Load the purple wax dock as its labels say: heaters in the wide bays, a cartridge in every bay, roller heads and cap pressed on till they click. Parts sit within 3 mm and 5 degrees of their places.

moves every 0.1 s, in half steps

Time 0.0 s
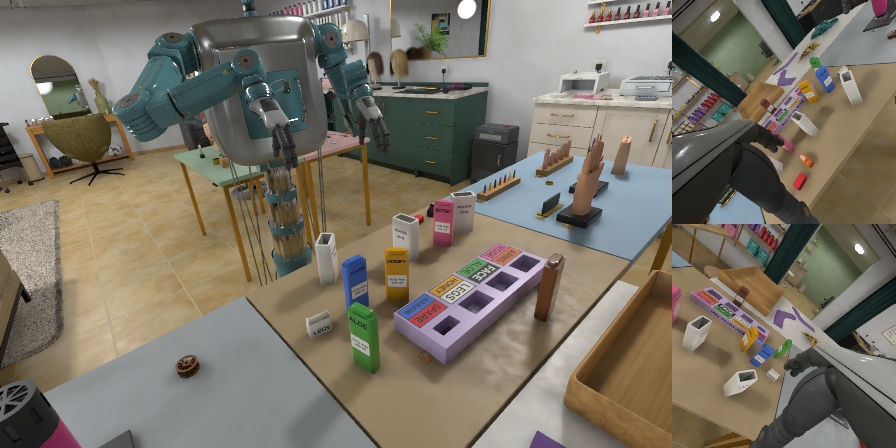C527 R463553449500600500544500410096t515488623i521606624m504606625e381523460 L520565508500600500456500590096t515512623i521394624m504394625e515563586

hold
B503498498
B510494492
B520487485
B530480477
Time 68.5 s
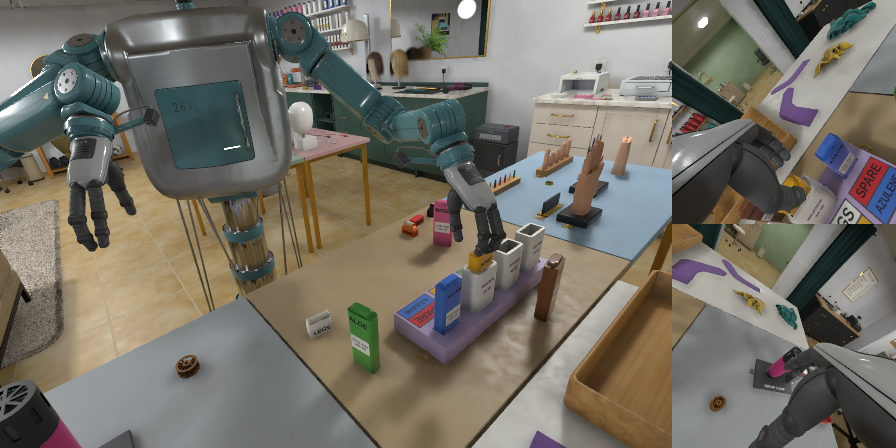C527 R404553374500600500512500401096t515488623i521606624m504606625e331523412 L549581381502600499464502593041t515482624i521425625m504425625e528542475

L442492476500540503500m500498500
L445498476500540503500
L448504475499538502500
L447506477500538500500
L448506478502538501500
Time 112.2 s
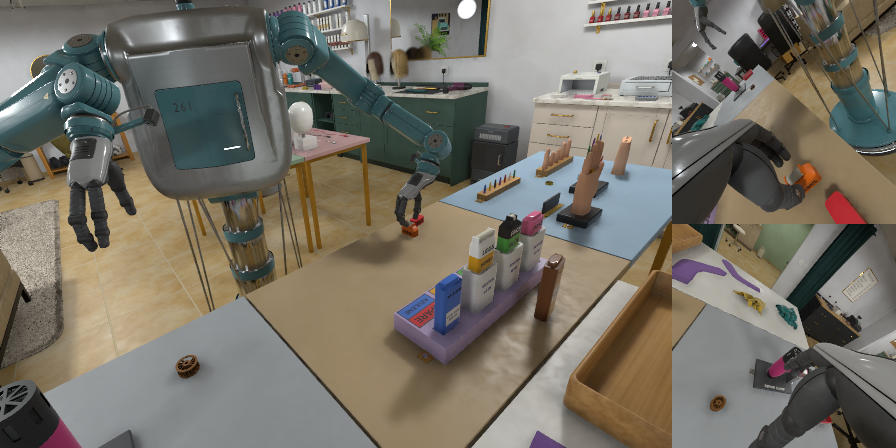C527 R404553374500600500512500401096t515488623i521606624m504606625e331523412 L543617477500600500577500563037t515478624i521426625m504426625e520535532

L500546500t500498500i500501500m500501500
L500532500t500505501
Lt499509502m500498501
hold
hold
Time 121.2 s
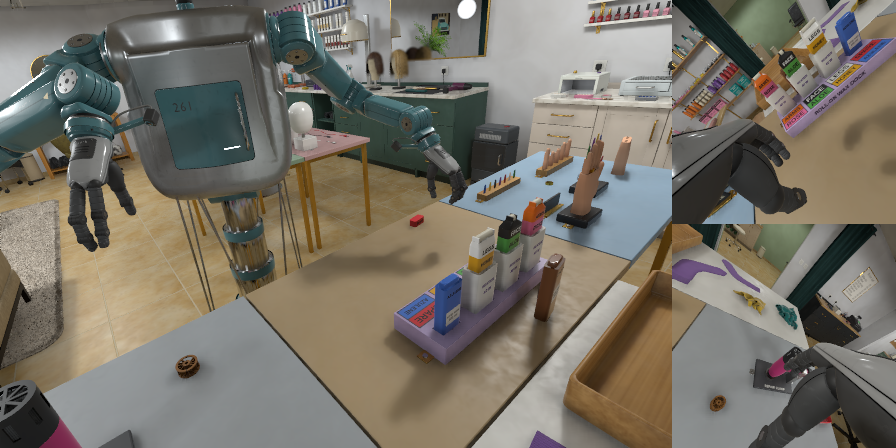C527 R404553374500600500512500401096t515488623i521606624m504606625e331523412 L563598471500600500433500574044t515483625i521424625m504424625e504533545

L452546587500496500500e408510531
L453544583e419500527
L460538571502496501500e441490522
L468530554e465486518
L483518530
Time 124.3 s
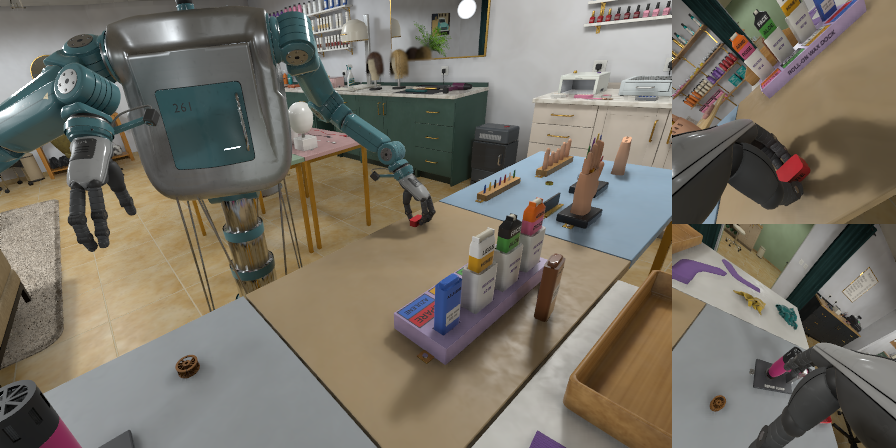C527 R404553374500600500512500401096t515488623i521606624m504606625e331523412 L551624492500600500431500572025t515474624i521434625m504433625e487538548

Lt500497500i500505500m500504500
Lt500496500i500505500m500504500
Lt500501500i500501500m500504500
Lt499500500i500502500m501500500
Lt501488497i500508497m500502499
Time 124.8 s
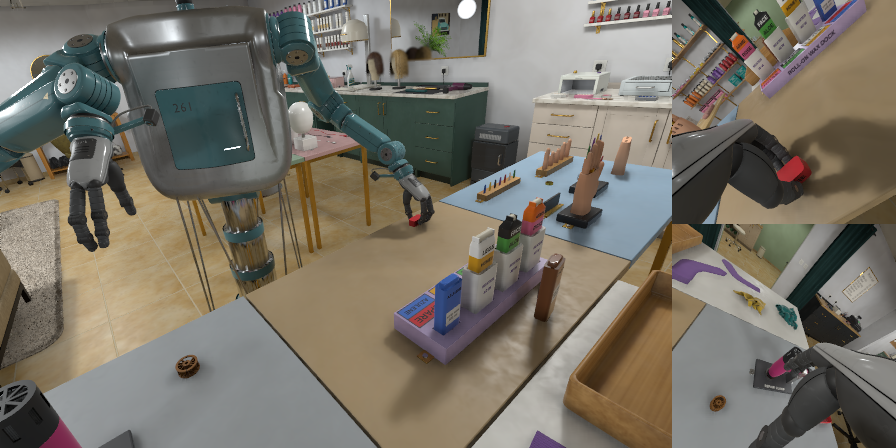C527 R404553374500600500512500401096t515488623i521606624m504606625e331523412 L551624492500600500431500572022t515474625i521437626m504436625e487538548

Lt502475492i499515494m500506497
Lt504468488i499520492m500510496
L500488500
L500466500i499520492
L499438494
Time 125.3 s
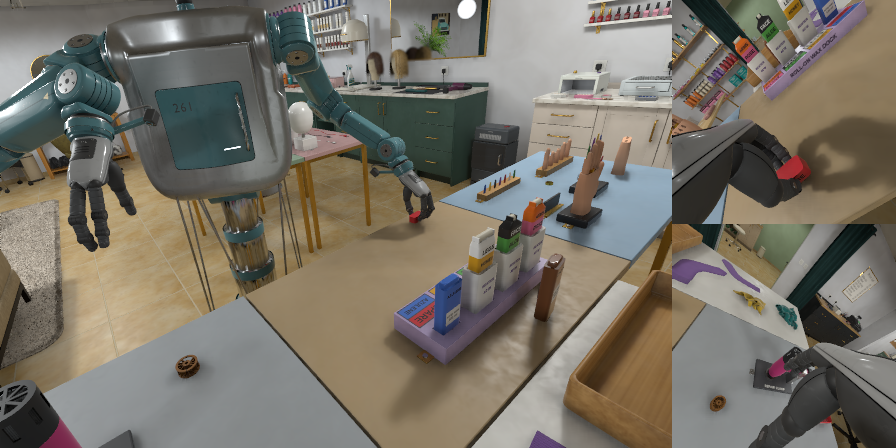C527 R404553374500600500512500401096t515488623i521606624m504606625e331523412 L551619492500600500431500572018t515471624i521438625m504437625e487537549

L498414483500502500500
L497404466
L496408445499502502500
L494422425499502502500
L492438408500504500500
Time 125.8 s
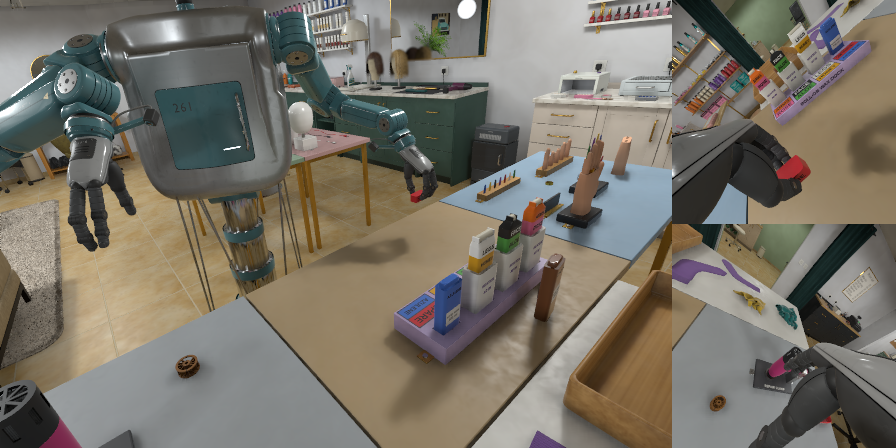C527 R404553374500600500512500401096t515488623i521606624m504606625e331523412 L550597479500600500432500574018t515471624i520438625m504437625e487534551

L491454397500504500500e531548453
L491466392500504500500e539554439
L490474389500504500500
L490476389
L490476389498504499500
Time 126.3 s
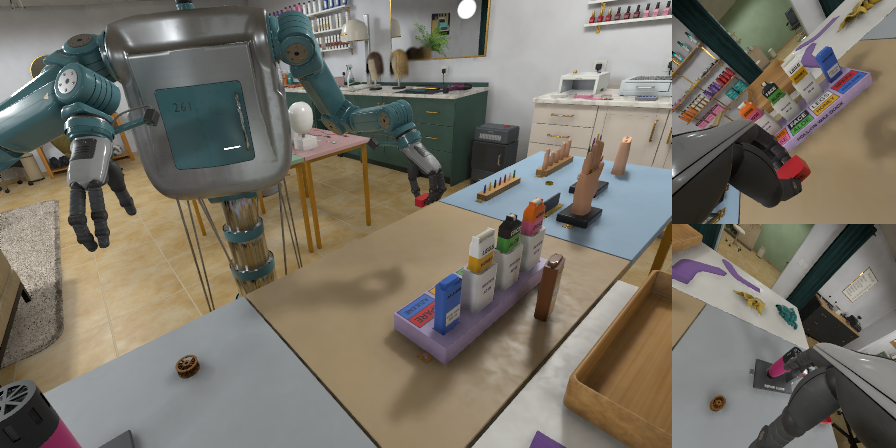C527 R404553374500600500512500401096t515488623i521606624m504606625e331523412 L547589450500600500434500576018t515471624i520438625m504437625e498547535

L489476390
L487476389500504500500
L490476389499504502500
L490476389499504502500
L489476390500504500500
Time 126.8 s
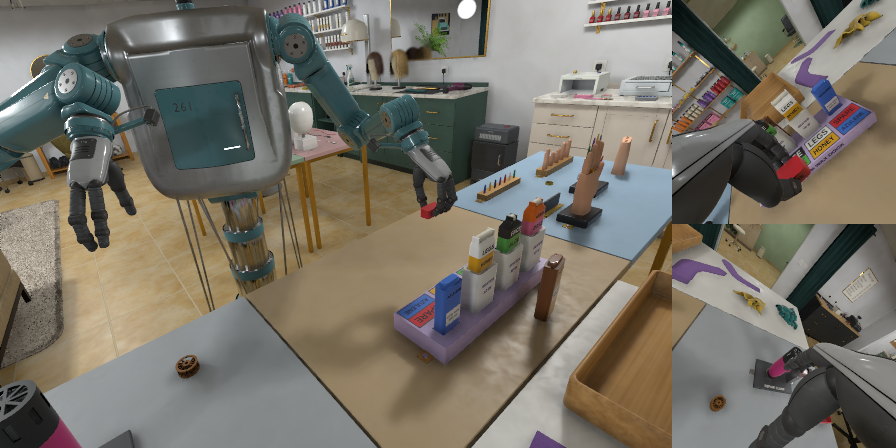C527 R404553374500600500512500401096t515488623i521606624m504606625e331523412 L545582422500600500437500578018t515471624i520438625m504437625e510554511

L489474390500504500500
L490476389500504500500
L490476389498504499500
L489476390498504499500
L487476389
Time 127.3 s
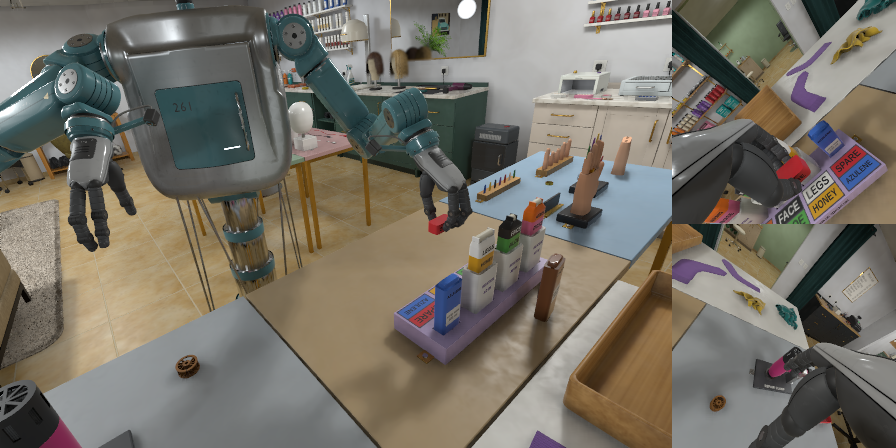C527 R404553374500600500512500401096t515488623i521606624m504606625e331523412 L542576393500600501440500580018t515471624i520438625m504437625e516553482

L489482387499502502500
L489500393499504502500
L491528407
L492546434
L495552468
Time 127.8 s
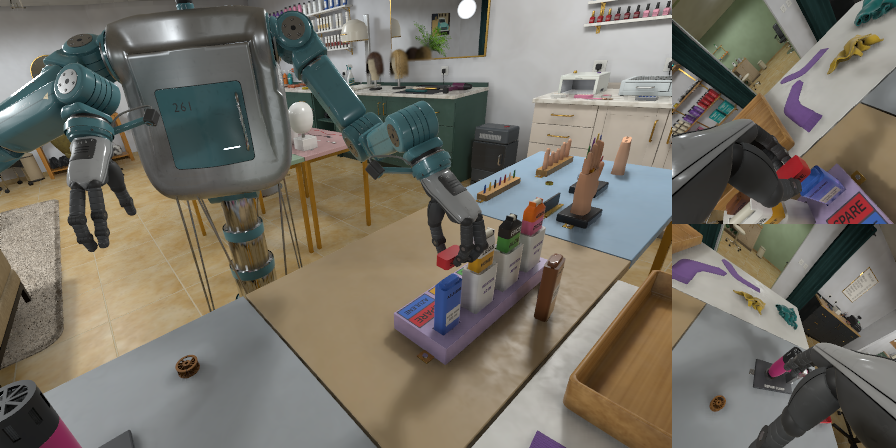C527 R404553374500600500512500401096t515488623i521606624m504606625e331523412 L540581370500600501441499581018t515471624i520438625m504437625e513548460

L499540492
L500522500
hold
hold
hold
L499504502497498500500
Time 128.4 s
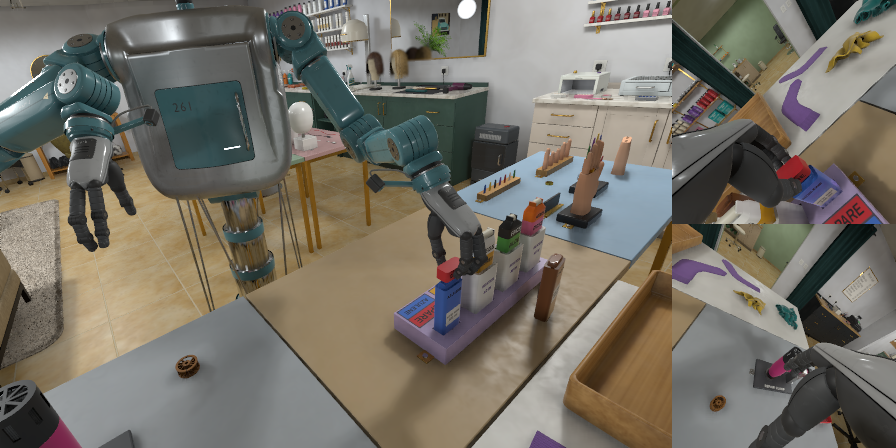C527 R404553374500600500512500401096t515488623i521606624m504606625e331523412 L540585369500600500441500581018t515471624i520438625m504437625e512549460

L497510503497496500500
L499518502497496500500
L500524500
L500528500
L499526502
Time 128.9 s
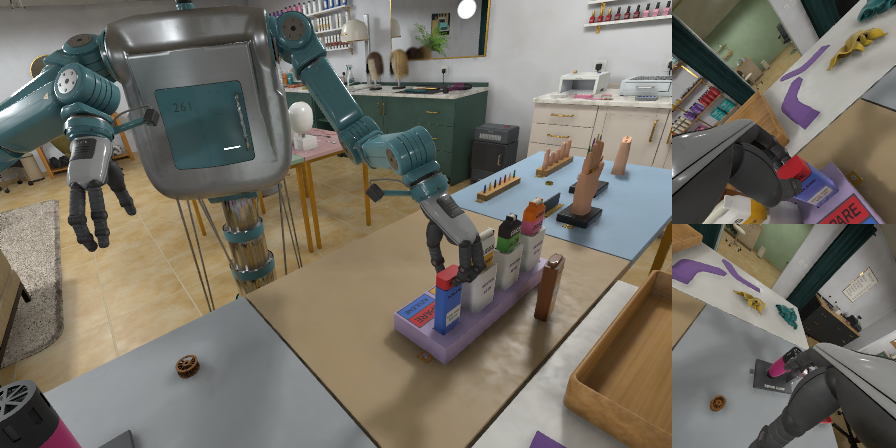C527 R404553374500600500512500401096t515488623i521606624m504606625e331523412 L539589369500600498439501579018t515471624i520438625m504437625e510551461

L499526502
L499536502
L499540502
L499542504
L499538504
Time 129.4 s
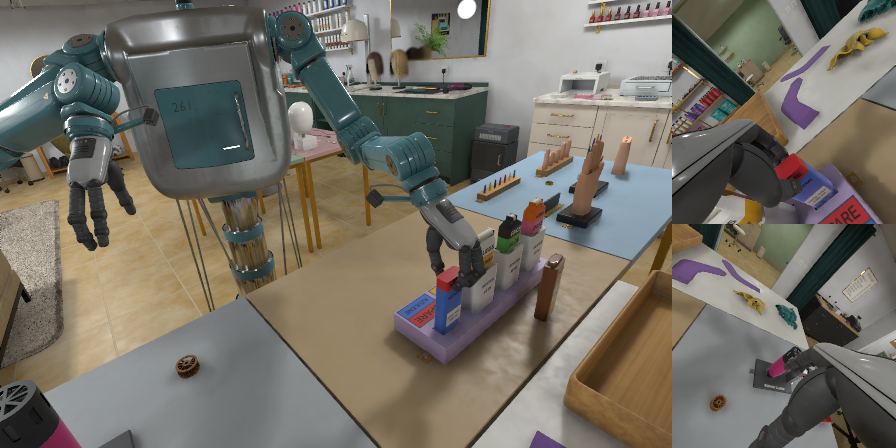C527 R404553374500600500512500401096t515488623i521606624m504606625e331523412 L539592369500600497439503579018t515471624i520438625m504438624e509551461

hold
L498518506
L499510504
L500504503
L500500503
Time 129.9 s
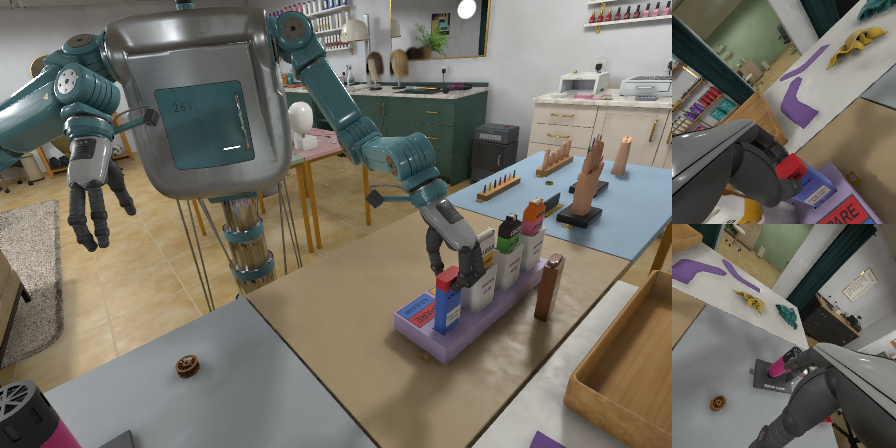C527 R404553374500600500512500401096t515488623i521606624m504606625e331523412 L539591369500600498439502579018t515471624i520439625m504438624e510551461

L500500503
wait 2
Lt501484496i500510497m500505499
L500498500t501500500i500501500m500501500
L500496500t500501500i500499500m500499500
L500492500t500501500i500498500m500498500
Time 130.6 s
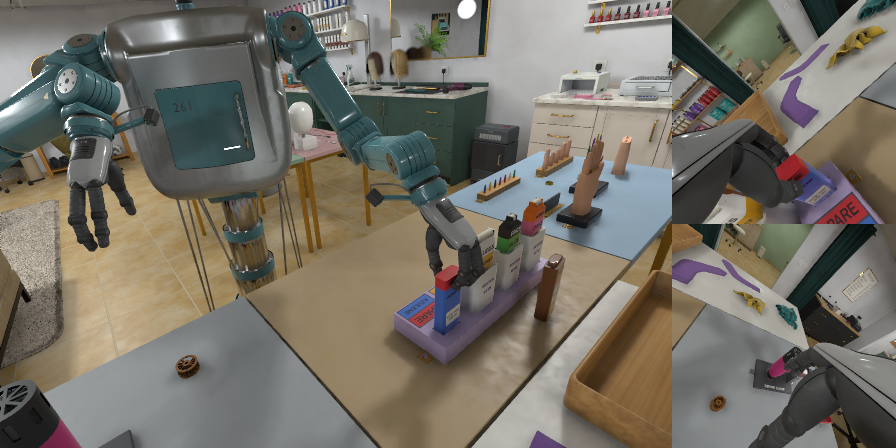C527 R404553374500600500512500401096t515488623i521606624m504606625e331523412 L539591370500600498439501579022t516474625i520437625m504437625e510551461

L499476502t500501500i500498500m500497500
L495458506t500502500i500498500m500497500
L485444521t500507500i500491500m500492500
L471436538t500511500i500486500m500487500
L460436552t500515500i501482500m500483500
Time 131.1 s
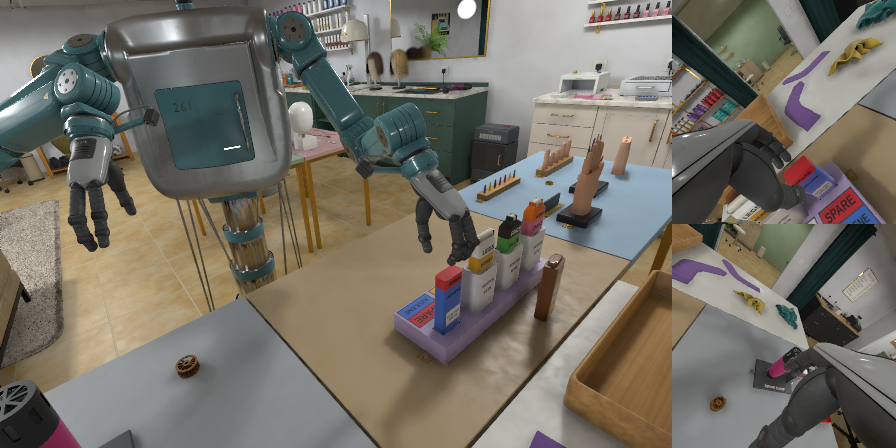C527 R404553374500600500512500401096t515488623i521606624m504606625e331523412 L535578375500600498439502579042t515482625i520425625m504425625e511552464

L452442562t500516500i501483500m500483500
L451446566
L450448568
L452450564
L455456559
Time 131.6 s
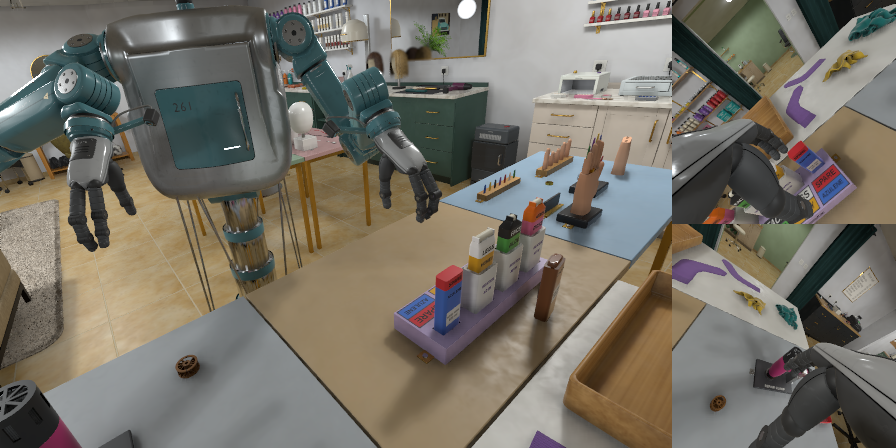C527 R404553374500600500512500401096t515488623i521606624m504606625e331523412 L523564392500600498439502579069t515496625i521411625m504411625e511555473

L465466546
L476476532
L489488517
hold
hold
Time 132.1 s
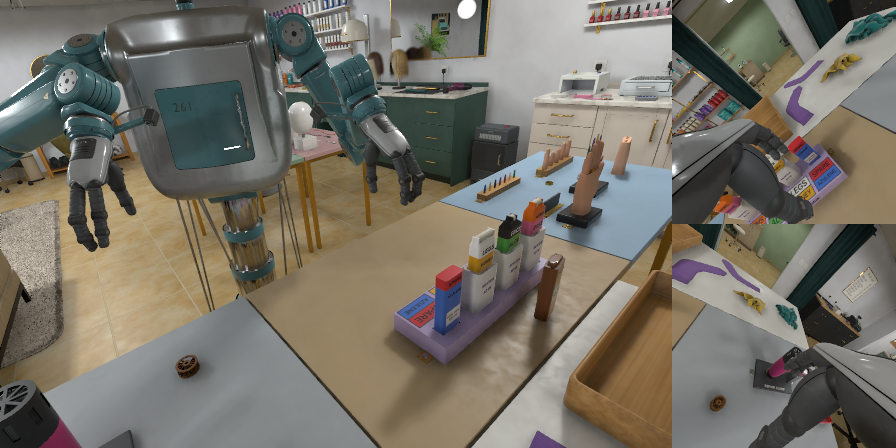C527 R404553374500600500512500401096t515488623i521606624m504606625e331523412 L518560398500600498439501579070t515496625i521411625m504411625e510556476

hold
hold
hold
hold
hold
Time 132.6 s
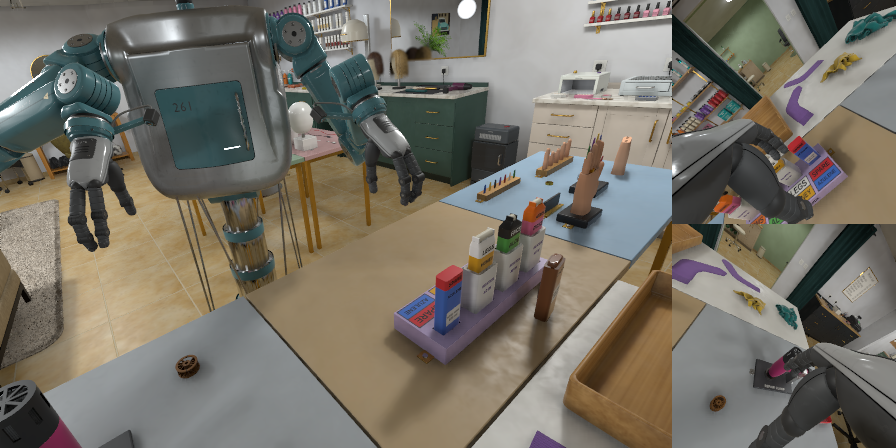C527 R404553374500600500512500401096t515488623i521606624m504606625e331523412 L518560398500600498439501579070t515496625i521411625m504411625e510556476

hold
hold
hold
hold
hold
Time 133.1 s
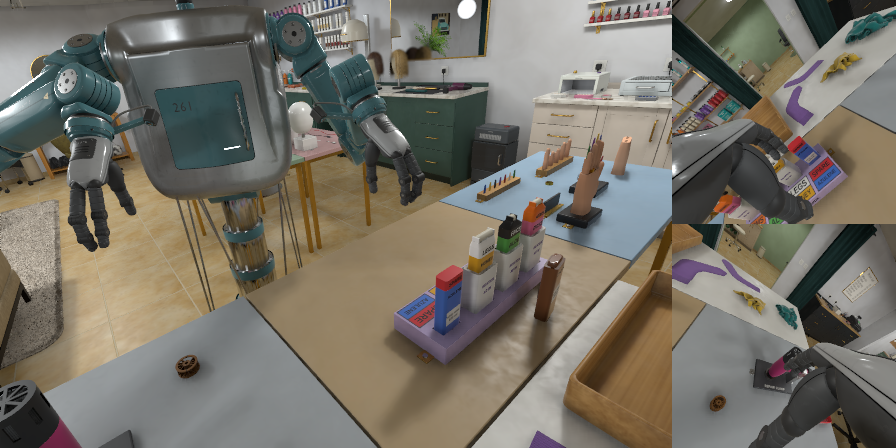C527 R404553374500600500512500401096t515488623i521606624m504606625e331523412 L518560398500600498439501579070t515496625i521411625m504411625e510556476

done
